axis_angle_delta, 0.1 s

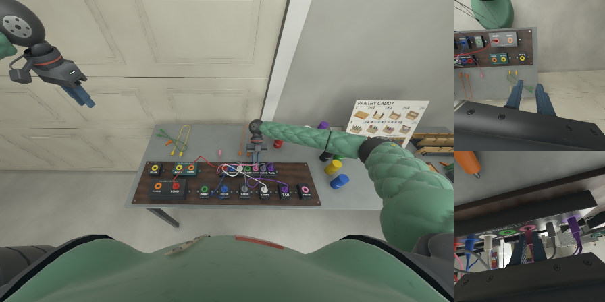R 574 -160 70, -77 1 -64, -1 -100 0, 13. L 560 470 497, 0 0 -100, 28 96 0, 27. Base. Head 0 54. Camera 135 4 818, 58 0 -81, 0 -100 0

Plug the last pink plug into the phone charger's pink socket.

right position: 0.0 -0.1 -0.3; rotation: -0.43 -0.90 0.12 0.4; gripper: 0.0
left position: 0.0 0.0 0.0
base: 0.0 0.0 0.0
head: -0.1 -0.1
